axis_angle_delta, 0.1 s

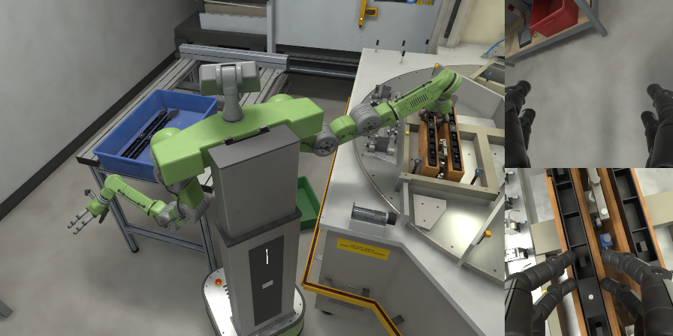R -27 -876 1050, 24 -38 -89, -85 -53 0, 28, tips 18 -22 146, 18 22 146, -18 22 146, -18 -23 147. L 416 595 725, 6 70 -71, 60 -59 -54, 126, tips 18 74 147, 18 -74 147, -18 -74 147, -18 74 147. Camera -792 308 1918, 67 -30 -68, -44 -90 -4

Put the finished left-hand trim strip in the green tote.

right position: -0.1 0.0 0.0; rotation: -0.59 0.76 0.27 0.1; gripper: 2.0; thumb: 0.0 0.5 0.0; index: 0.0 -0.5 0.0; middle: 0.0 -0.5 0.0; ring: 0.0 0.6 -0.1
